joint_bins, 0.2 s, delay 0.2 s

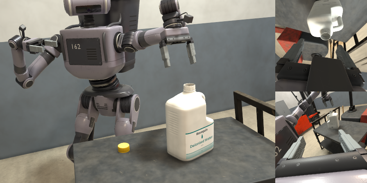R joints 39 28 -11 126 -73 72 -14, 340 -68 398, -2 99 -12, 99 1 -12, 94. L joints 127 74 -106 68 -101 96 35, 447 637 349, 25 24 -94, -71 71 0, 94. Torso joints 338. Camera 1406 915 536, -87 -41 -28, -41 91 -7

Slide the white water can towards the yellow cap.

128 128 128 128 128 128 128 255 128 128 128 128 128 128 128 255 128
